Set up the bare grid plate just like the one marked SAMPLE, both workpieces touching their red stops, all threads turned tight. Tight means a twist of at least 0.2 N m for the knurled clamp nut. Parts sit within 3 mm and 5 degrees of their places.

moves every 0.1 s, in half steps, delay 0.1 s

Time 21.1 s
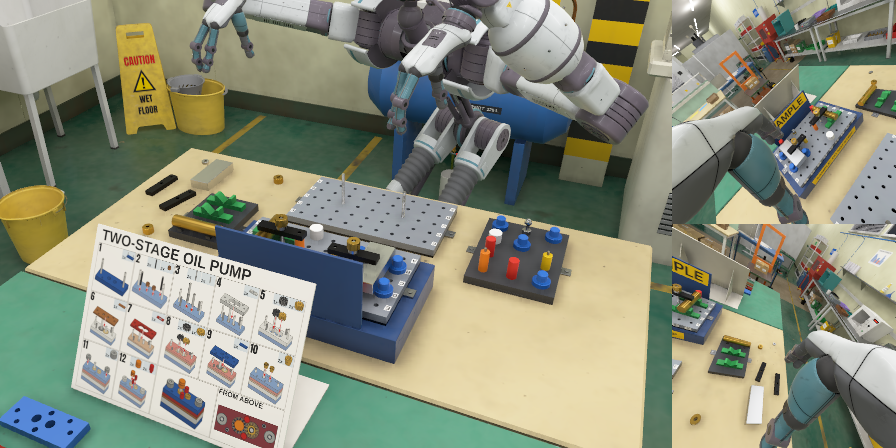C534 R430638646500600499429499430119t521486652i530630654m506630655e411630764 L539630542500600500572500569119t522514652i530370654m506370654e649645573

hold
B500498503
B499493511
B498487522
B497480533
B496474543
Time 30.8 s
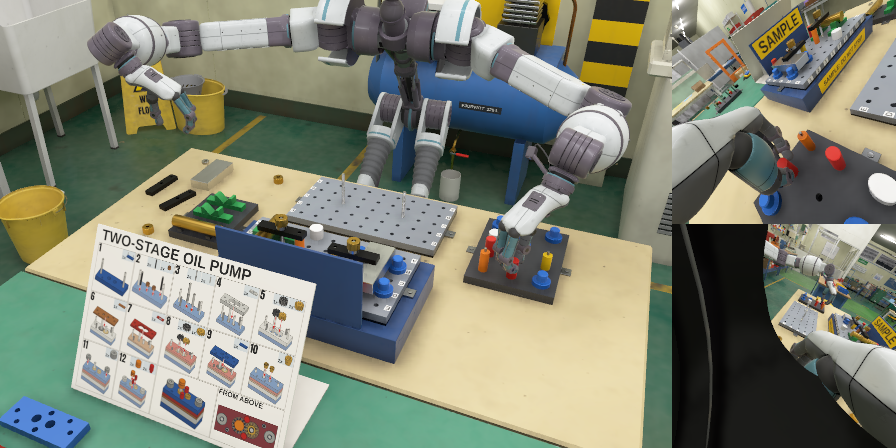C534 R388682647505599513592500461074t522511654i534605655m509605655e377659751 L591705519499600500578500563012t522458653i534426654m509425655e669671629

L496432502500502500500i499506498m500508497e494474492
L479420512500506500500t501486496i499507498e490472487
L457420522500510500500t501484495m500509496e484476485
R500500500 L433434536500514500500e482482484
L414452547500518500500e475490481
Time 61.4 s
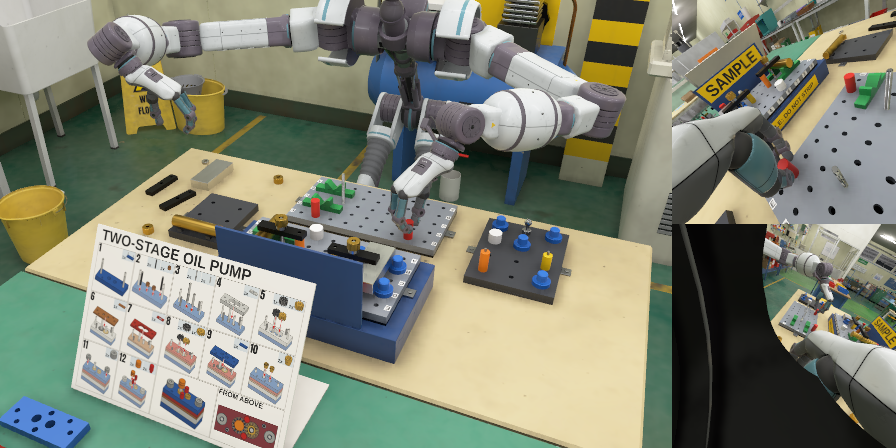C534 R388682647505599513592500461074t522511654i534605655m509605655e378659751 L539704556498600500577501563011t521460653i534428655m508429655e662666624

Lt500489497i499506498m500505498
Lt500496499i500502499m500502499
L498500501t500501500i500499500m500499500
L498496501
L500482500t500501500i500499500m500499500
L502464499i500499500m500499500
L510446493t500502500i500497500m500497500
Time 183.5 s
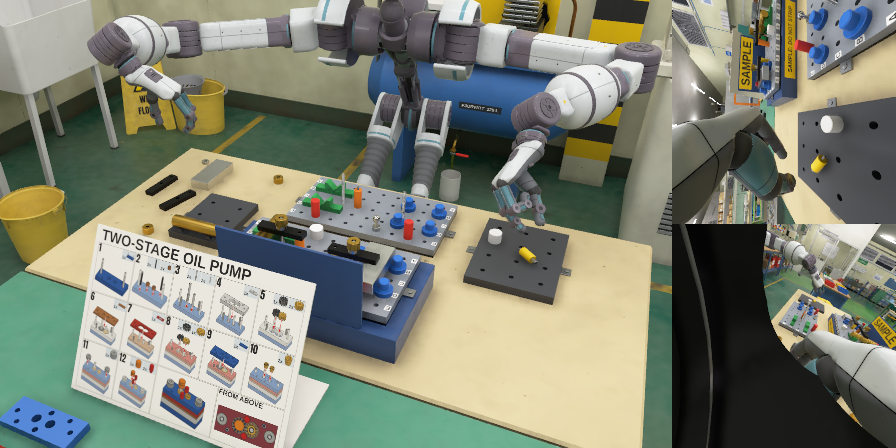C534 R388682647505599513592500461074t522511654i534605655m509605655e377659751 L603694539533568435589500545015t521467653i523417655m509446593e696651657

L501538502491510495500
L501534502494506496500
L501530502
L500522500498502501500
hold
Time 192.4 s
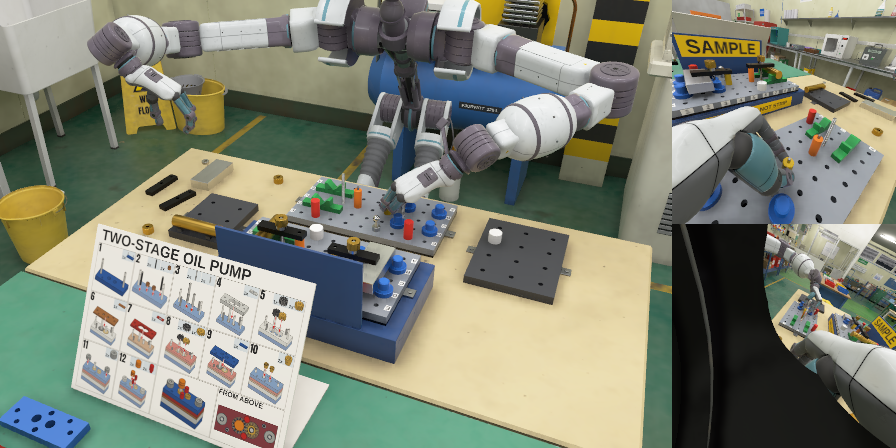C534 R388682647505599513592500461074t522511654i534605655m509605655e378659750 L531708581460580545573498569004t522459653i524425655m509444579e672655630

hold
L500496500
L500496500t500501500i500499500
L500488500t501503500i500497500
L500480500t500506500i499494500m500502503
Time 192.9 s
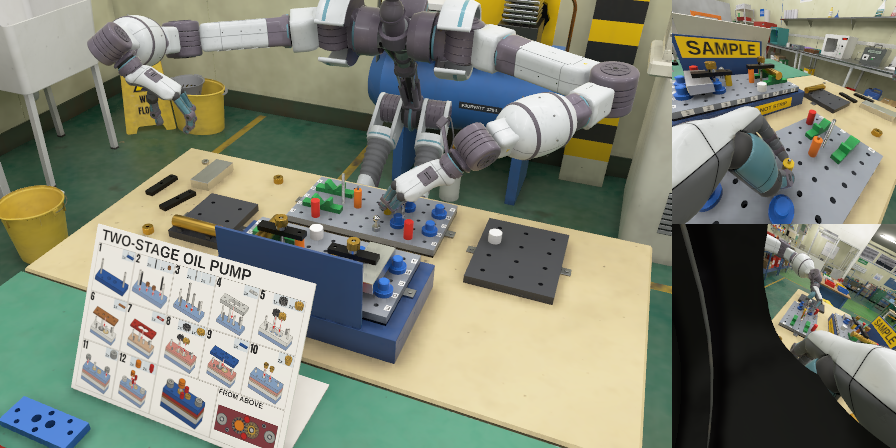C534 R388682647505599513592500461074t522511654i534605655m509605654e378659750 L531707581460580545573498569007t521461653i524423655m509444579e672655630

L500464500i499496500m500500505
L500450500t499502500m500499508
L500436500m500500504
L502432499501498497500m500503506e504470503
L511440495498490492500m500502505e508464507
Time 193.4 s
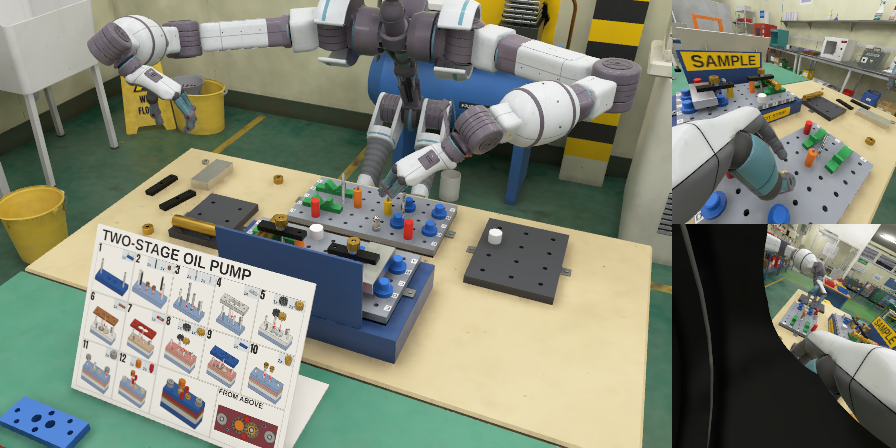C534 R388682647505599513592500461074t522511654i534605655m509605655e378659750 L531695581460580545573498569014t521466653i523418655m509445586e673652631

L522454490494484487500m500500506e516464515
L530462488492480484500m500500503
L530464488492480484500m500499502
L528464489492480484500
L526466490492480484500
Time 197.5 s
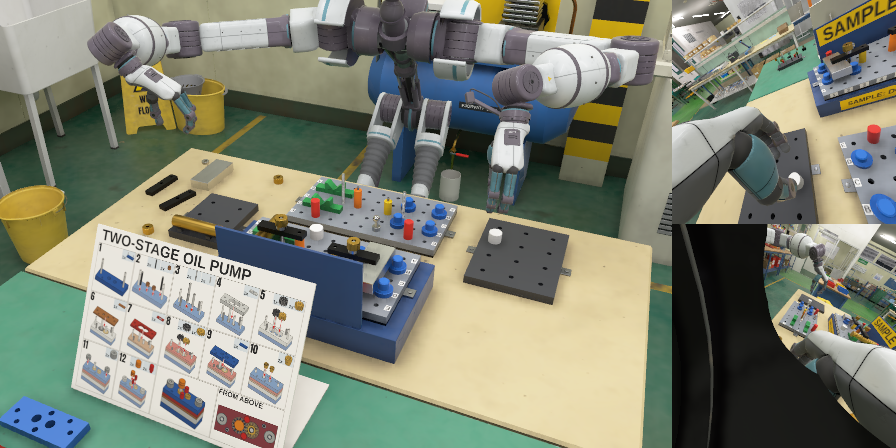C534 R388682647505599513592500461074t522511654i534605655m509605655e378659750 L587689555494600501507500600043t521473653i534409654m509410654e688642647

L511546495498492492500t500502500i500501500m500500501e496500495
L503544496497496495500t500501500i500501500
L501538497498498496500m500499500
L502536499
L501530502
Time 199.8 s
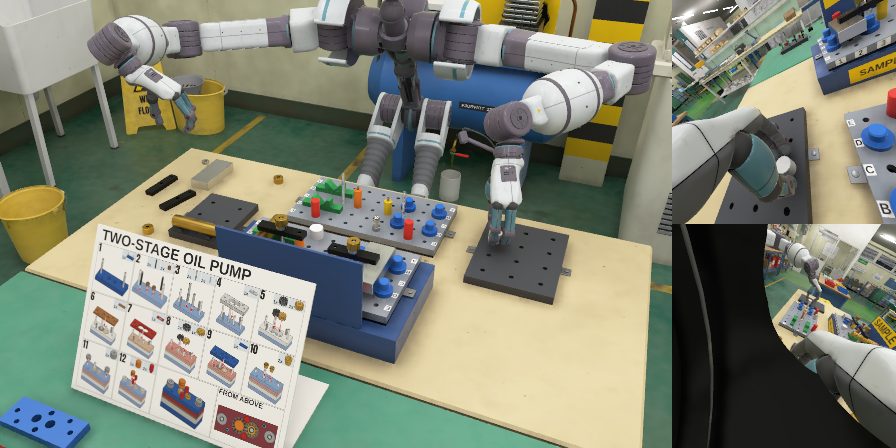C534 R388682647505599513592500461074t522511654i534605655m509605655e378659750 L590710553499600500501500600035t521470653i534414654m509415654e687646645

Lt500496500i500504500m500505500
Lt500496500i500504500m500505500
Lt500496500i500504500m500505500
Lt500501500i500504500m500500499
Li500505500m500499499
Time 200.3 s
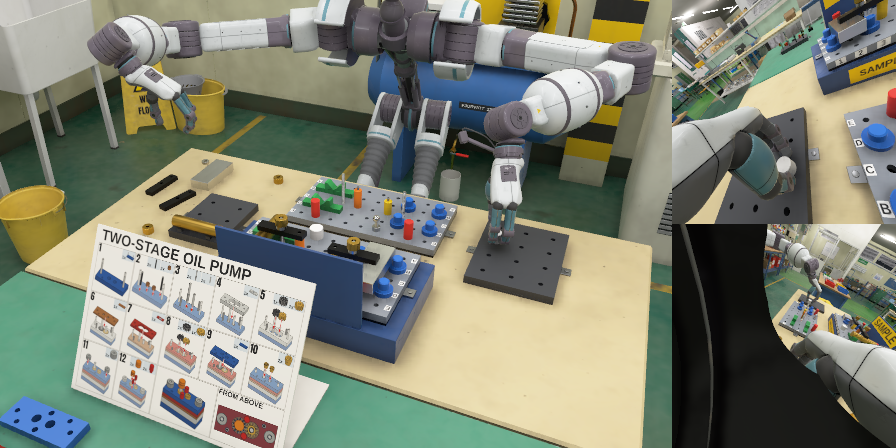C534 R388682647505599513592500461074t522511654i534605655m509605655e378659750 L590710553499600500501500600024t522465653i534420655m509421655e687646645

Lt500495499i500501500m500503499
Lt501489498i499503499m500507499
Lt501487497i499504498m500507498
L500498500i499505498
L500486500i499506498m499507497
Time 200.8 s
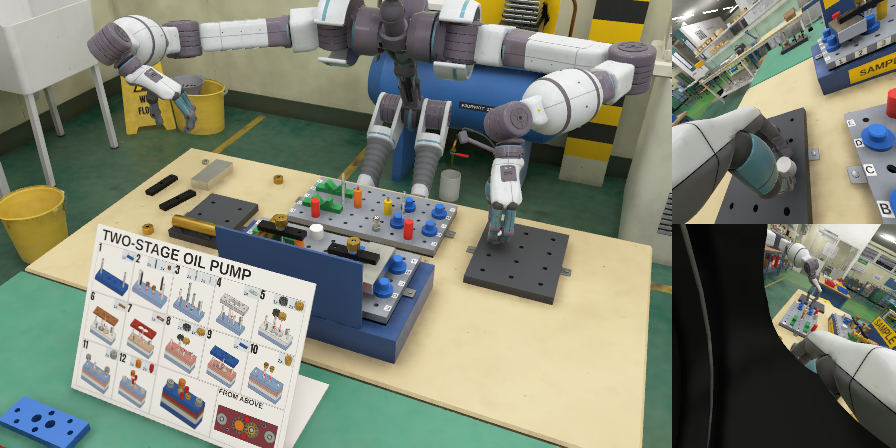C534 R388682647505599513592500461074t522511654i534605655m509605655e378659750 L590710553499600500501500600022t522464653i534422655m509422655e687646645

L498472501
L495454503t501488497
L489442510500498500500m500507498e496480500
L471436522t500487497e489474492
L453438535500496500500t501485496i499507498m500508497e483476483
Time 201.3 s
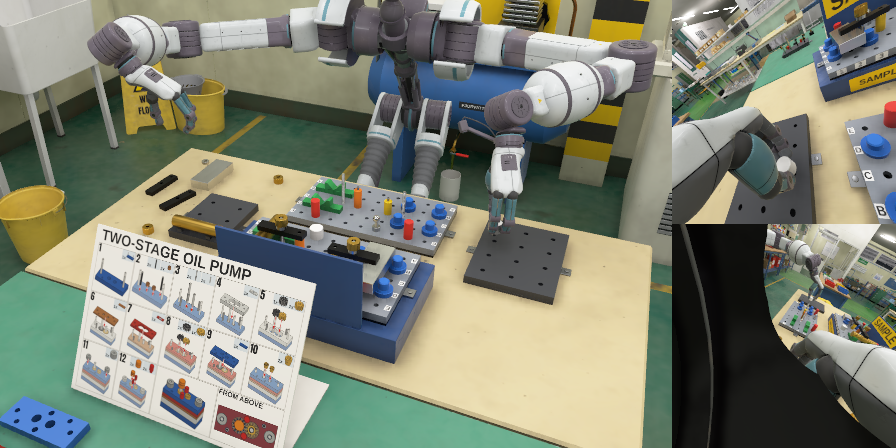C534 R388682647505599513592500461074t522511654i534605655m509605655e378659751 L588702554499600500501500600021t522464653i533422654m508423654e687644645

L435452550t501484496i499508498m500509497e476476476
L421464559500496500500e462474465
L416478566499494498500e457472460
L414486567502494499500i499507498
L414492567502494499500
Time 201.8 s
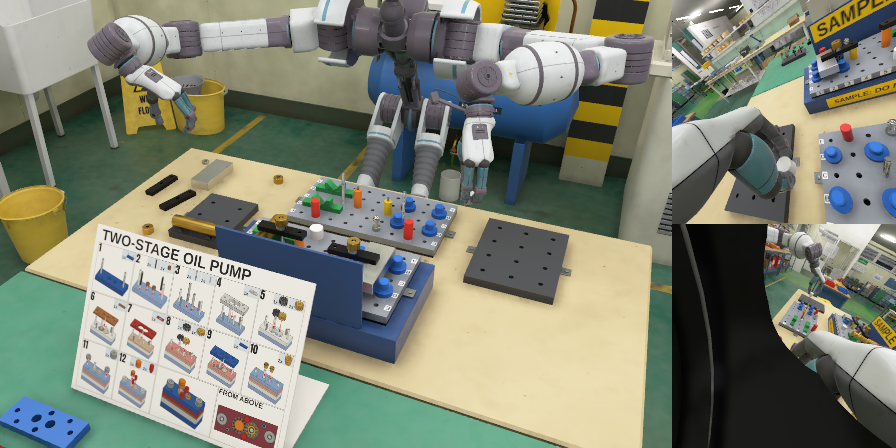C534 R388682647505599513592500461074t522511654i534605655m509605655e377659750 L572690568499600499497501600021t522464653i534423654m509423655e680638638

L414498567502494499500e437476450
L411500566500494500500e430472449
L411498566500494500500e424468450
L412500567502494499500e416472448
L414500567502494499500e413474450
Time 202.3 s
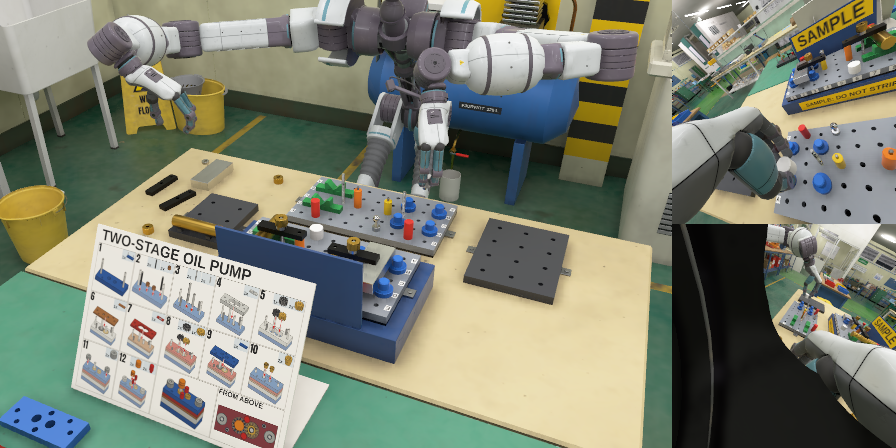C534 R388682647505599513592500461074t522511654i534605655m509605655e378659750 L549689585499600499491501600021t522464653i534423654m509423655e663631626

L414504567500494500500e405476452
L416510566500494500500e404480454
L422522560e402490460
L431532554502498499500e411500464
L449544542502498499500e427510472
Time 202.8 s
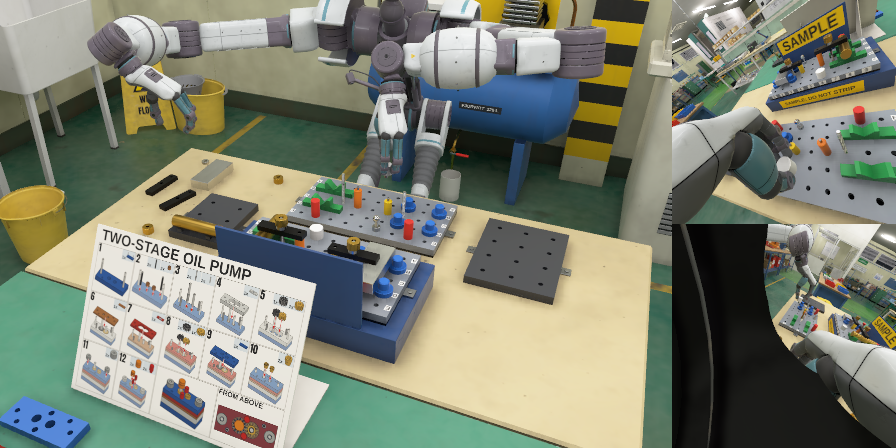C534 R388682647505599513592500461074t522511654i534605655m509605655e378659750 L528692603499600499486501599021t522464653i534423654m509423655e638626614

L466548527
L484546512501498502500
L494538505
L501522502t500484496m499510496
L500508500500500500500
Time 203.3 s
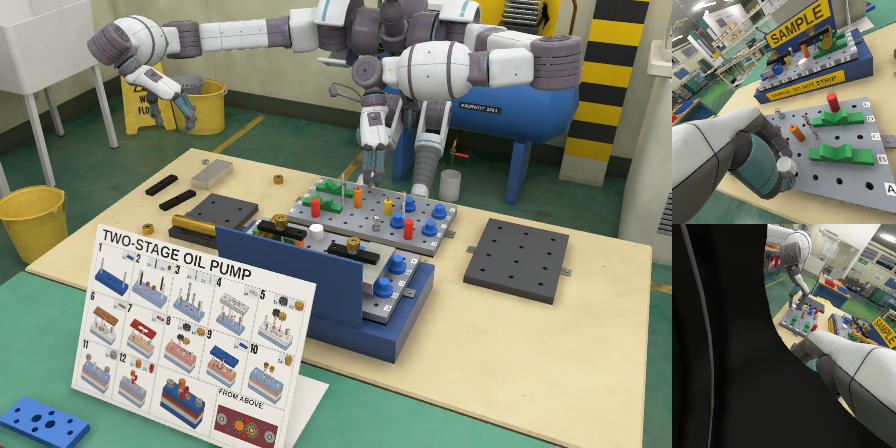C534 R388682647505599513592500461074t522511654i534605655m509605655e377659750 L520702609500600500484500599021t522464653i534423654m509423655e626631609

hold
hold
L501502502
L503506501
L503508501
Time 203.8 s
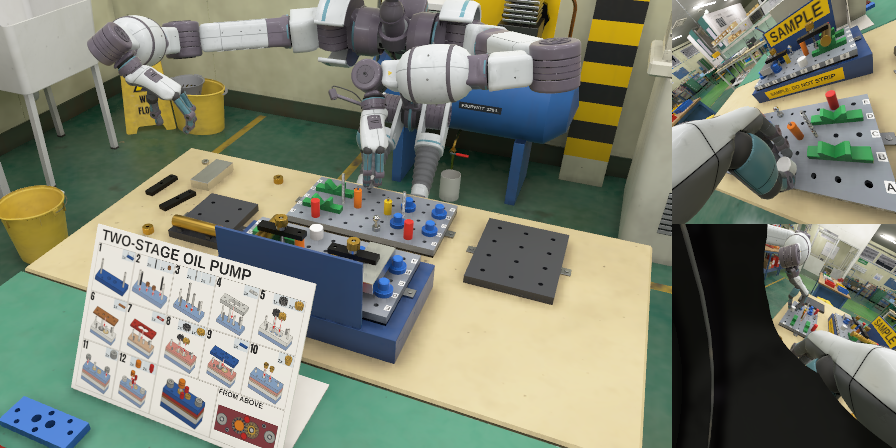C534 R388682647505599513592500461074t522511654i534605655m509605655e377659750 L520704610500600500484500599021t522464653i534423654m508423655e626631609

L500506500
L500506500
L500506500
L500510500
L500512500
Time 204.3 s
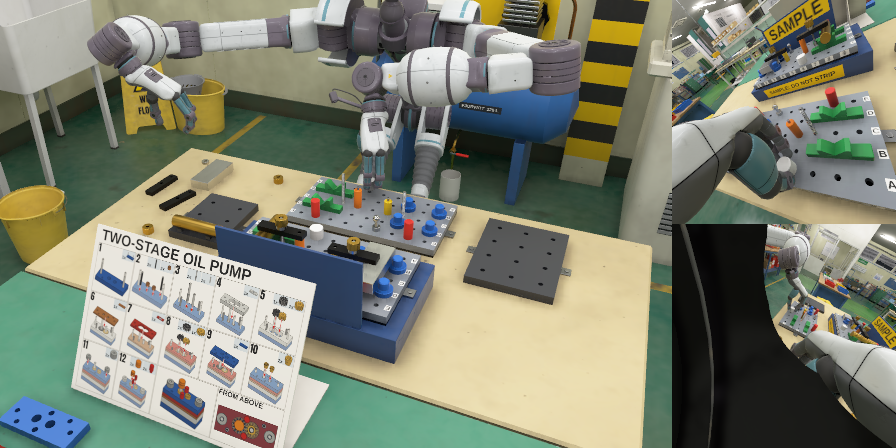C534 R388682647505599513592500461074t522511654i534605655m509605655e377659750 L520707610500600500484500599021t522464653i534423654m508423655e626633609

L500514500e497500499
L500512500
L500506500
hold
L500502500
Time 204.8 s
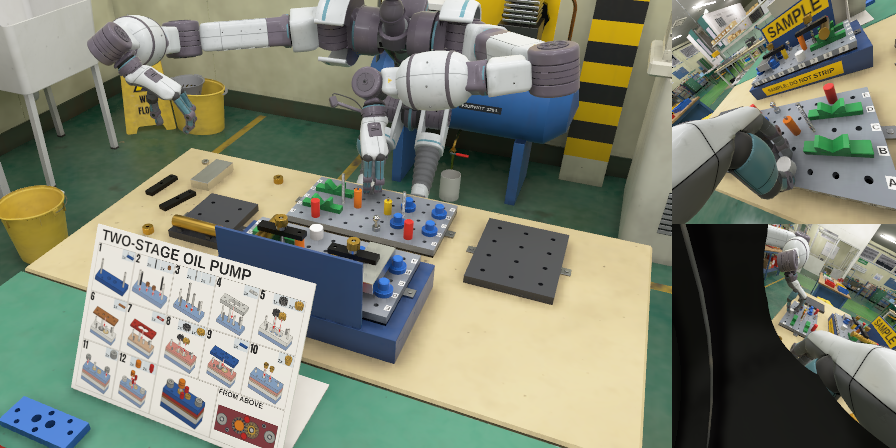C534 R388682647505599513592500461074t522511654i534605655m509605655e378659751 L520710610499600500484500599020t522464653i534422654m508423655e625633608

hold
Lt500488497i499505499m500507497
Lt500496499i500502500m500503499
Lt500501500i500499500m500499500
L500500500
L500496500t500501500i500499500m500499500
L500482500i500499500m500499500
L500466500t500503500i500497500m500497500
L500446500t500506500i500493500m500492500
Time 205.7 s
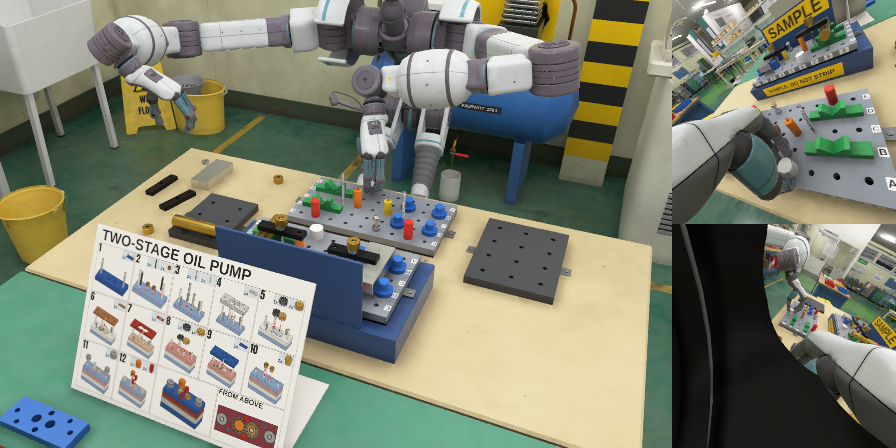C534 R388682647505599513592500461074t522511654i534605655m509605655e378659751 L520707610500600500484500599025t521466653i534420655m508421655e626633608

L495432498500502500500t500508500i500491500m500490500e502460510
L475424489500506500500t500505500e488456508
L453424480499510498500e470458503
L428438469501512497500m501499500e449468495
L411454460500514500500e435474493
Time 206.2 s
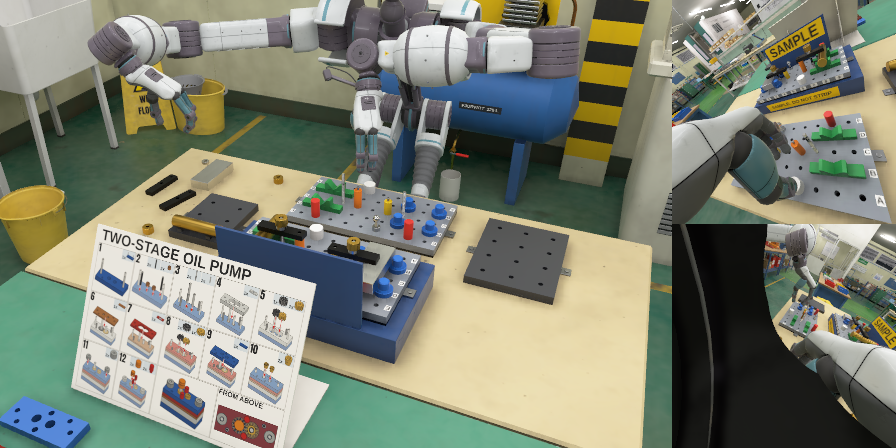C534 R388682647505599513592500461074t522511654i534605655m509605654e377659750 L513689607500600499489501599042t521474653i534411655m508411655e624624610

L400474456500516500500
L400486456500516500500
L397494455499518503500
L397496453499520503500e429502494
L397500455499520503500
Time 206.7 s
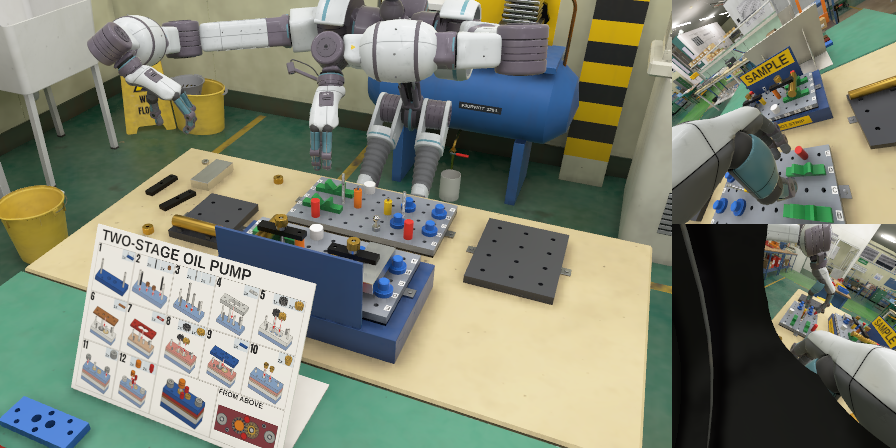C534 R388682647505599513592500461074t522511654i534605655m509605655e378659750 L487684596501600500504500600043t521474653i534411655m509411655e605621608

L397500455497520504500
L397504455497520504500
L398504452498520501500e426512502
L397502453498520501500e421508506
L397500453497520504500e424514507
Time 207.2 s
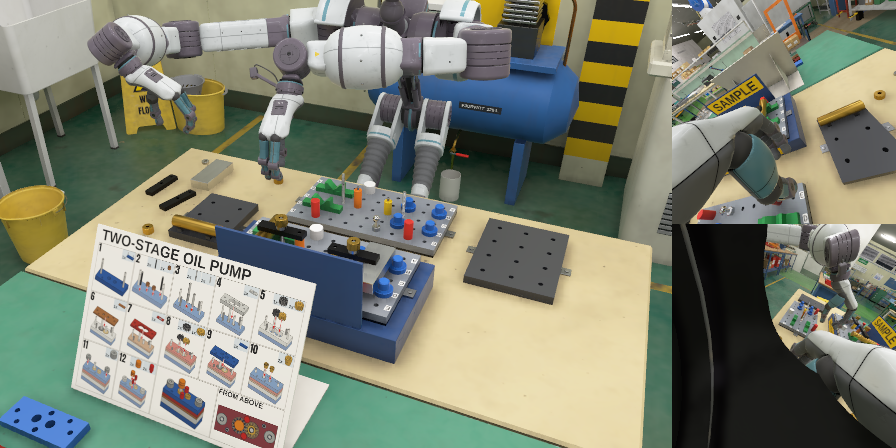C534 R388682647505599513592500461074t522511654i534605655m509605655e377659750 L463684586501600501520499598043t521474653i534411655m509411655e584624607

L397502455497520504500e418518509
L399506454497520504500
L397508453497518504500
L397514453499516503500
L403528457499514503500e406534526
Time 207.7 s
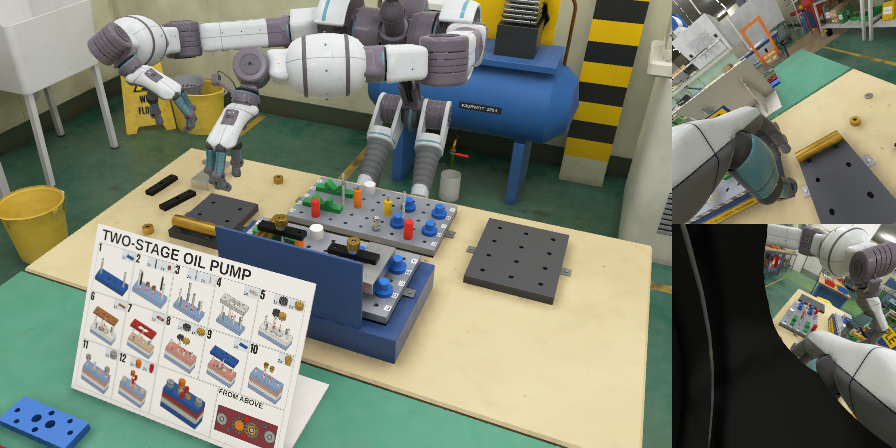C534 R388682647505599513592500461074t522511654i534605655m509605655e378659750 L433684573501600501539499592043t521474653i534411655m509411655e561629611

L413542461496514502500
L438556471495510503500
L461568483497508504500e468568506
L484568490e492564497
L497558495
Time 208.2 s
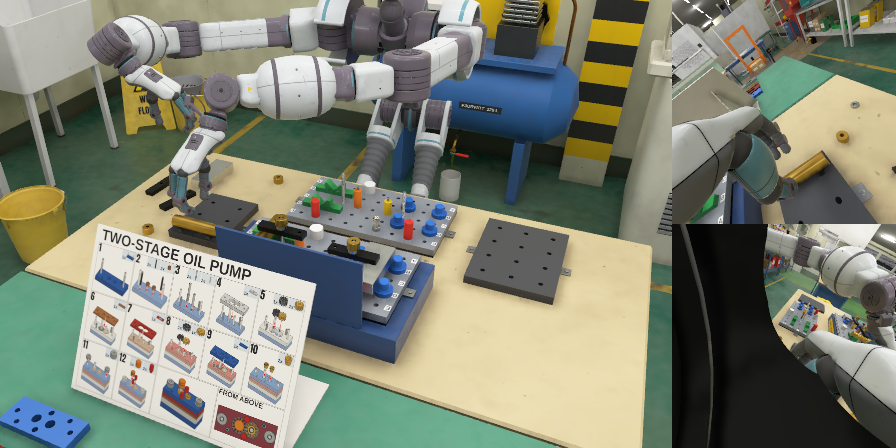C534 R388682647505599513592500461074t522511654i534605655m509605655e378659750 L415696566500600501548499588043t521474653i534411655m509411655e541640617

L502532499
hold
hold
hold
hold
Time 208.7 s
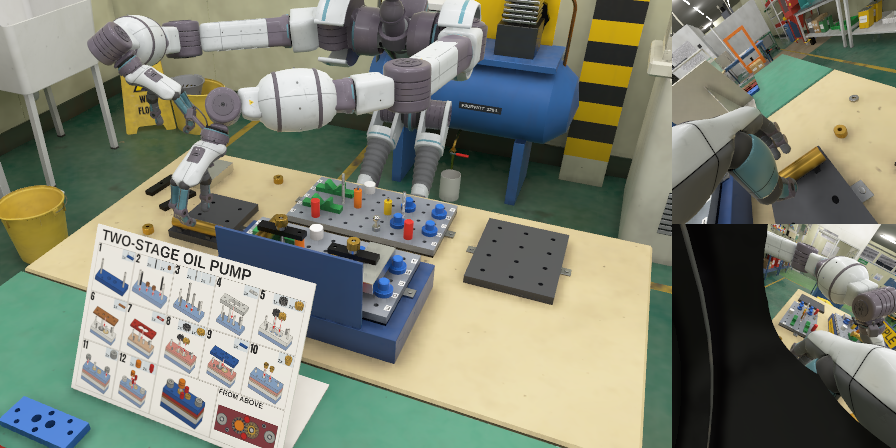C534 R388682647505599513592500461074t522511654i534605655m509605655e378659751 L415702566499600500548500588043t521474653i534411655m509411655e542646616

hold
hold
L501502497
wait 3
L498510505
L498522510499498498500
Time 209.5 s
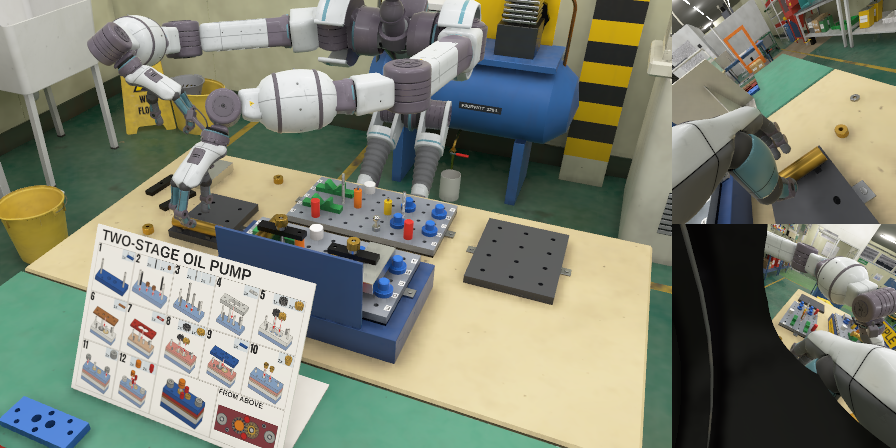C534 R388682647505599513592500461074t522511654i534605655m509605655e378659750 L416703565499600500548500588043t521474653i534411655m509411655e542646616

L497530508
L499528503
L500526500
L500520500
L500512500
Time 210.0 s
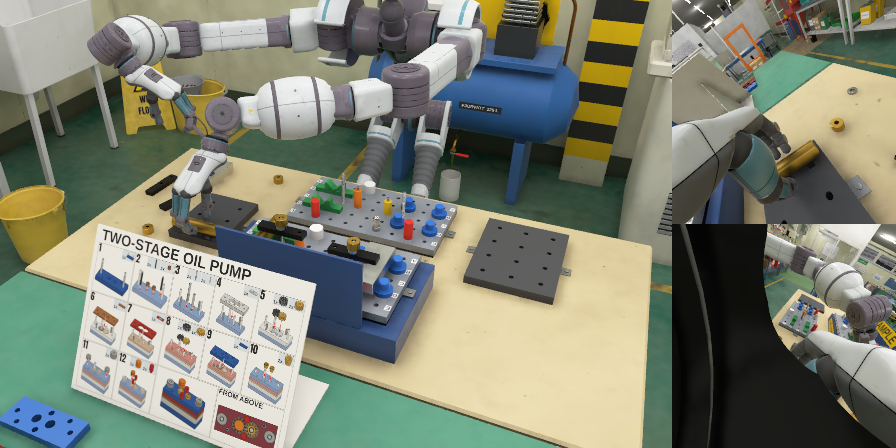C534 R388682647505599513592500461074t522511654i534605655m509605655e377659751 L415709566500600500547500588043t521474653i534411655m509411655e541650616

hold
hold
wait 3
L501498502
hold
hold
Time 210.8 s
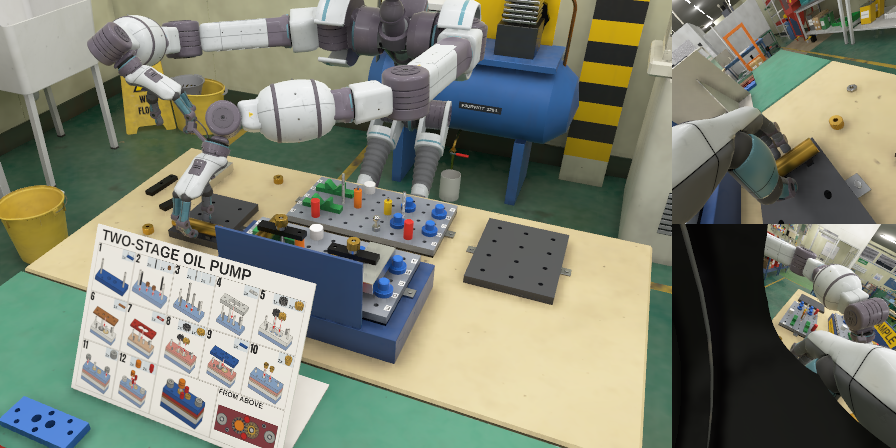C534 R388682647505599513592500461074t522511654i534605655m509605655e378659750 L415711567500600500547500588043t521474653i534411655m509411655e541651616

hold
Lt500497500i500502500m500503500
Lt500494500i500506500m500506500
L498500501
Lt500495500i500506500m500506500
Lt500495500i499500500m500501500
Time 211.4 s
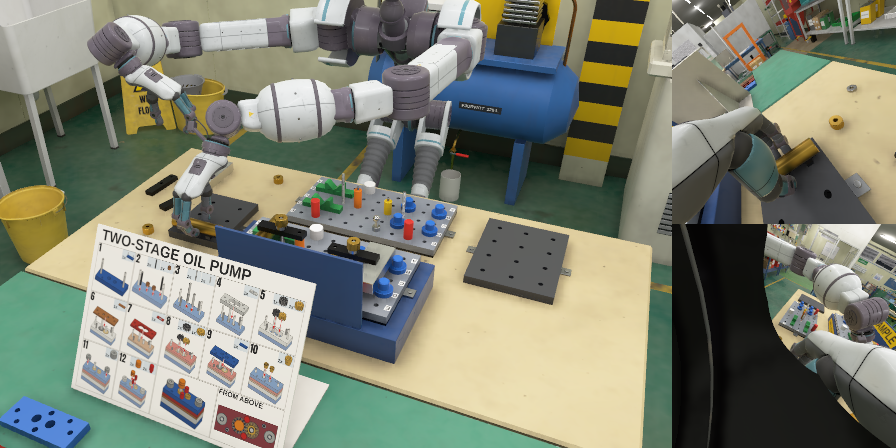C534 R388682647505599513592500461074t522511654i534605655m509605655e378659750 L415710567500600500547500588035t521470653i534414655m509415655e541651616

hold
Lt500496500
Lt500495499
Lt500498500
Lt501489497i500508498m499507497
Lt502478493i499514496m499513495
Lt503469488i498518495m499517493
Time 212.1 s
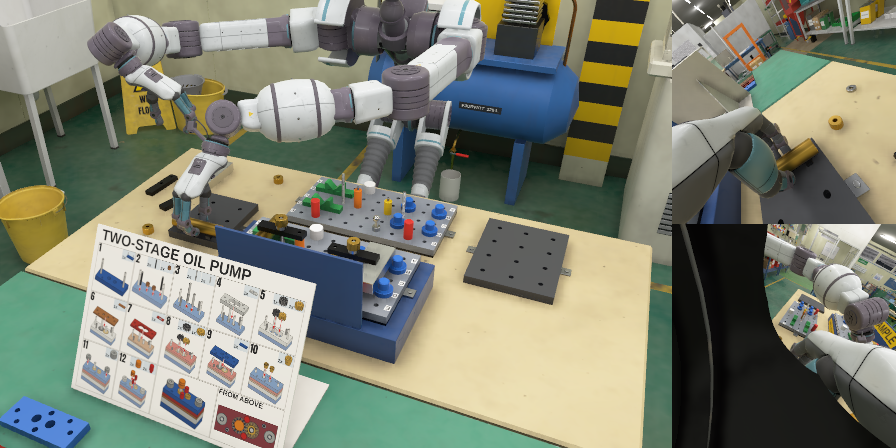C534 R388682647505599513592500461074t522511654i534605655m509605655e378659750 L415711567500600500547500588026t522462653i534415655m509417655e541651616

L500496500
L500484500500502500500
L502468499500504500500
L507448501502510499500e511470495
L516434506505518497500e523464492
L531424514509526496500e537468485
